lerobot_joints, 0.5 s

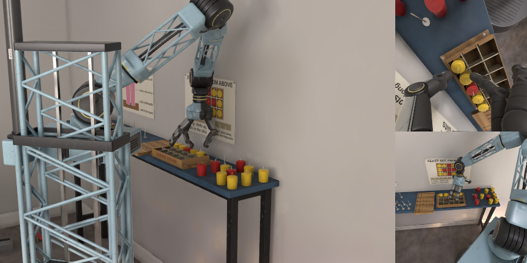R joints 69 50 60 118 -57 50 -83, 579 -219 86, -1 2 -100, -31 95 2, 39, tips 0 -32 175, 30 114 165, 0 30 178, -30 114 165. Torso joints 495. Camera -1497 -778 609, 94 26 -22, 26 -97 0
{"j1.pos": 69.0, "j2.pos": 49.7, "j3.pos": 59.9, "j4.pos": 117.9, "j5.pos": -57.5, "j6.pos": 50.3, "j7.pos": -82.9, "grip.pos": 26, "thumb_x.pos": 0.0, "thumb_y.pos": -32.4, "thumb_z.pos": 175.5, "index_x.pos": 30.3, "index_y.pos": 114.1, "index_z.pos": 165.3, "middle_x.pos": 0.0, "middle_y.pos": 30.0, "middle_z.pos": 178.1, "ring_x.pos": -30.3, "ring_y.pos": 113.8, "ring_z.pos": 165.4, "t1.pos": 494.8}

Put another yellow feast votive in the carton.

{"j1.pos": 65.3, "j2.pos": 52.8, "j3.pos": 63.2, "j4.pos": 115.4, "j5.pos": -59.4, "j6.pos": 55.0, "j7.pos": -98.4, "grip.pos": 26, "thumb_x.pos": 0.0, "thumb_y.pos": -33.1, "thumb_z.pos": 175.6, "index_x.pos": 30.3, "index_y.pos": 124.4, "index_z.pos": 157.0, "middle_x.pos": 0.0, "middle_y.pos": 30.4, "middle_z.pos": 178.1, "ring_x.pos": -30.3, "ring_y.pos": 124.2, "ring_z.pos": 157.1, "t1.pos": 494.4}
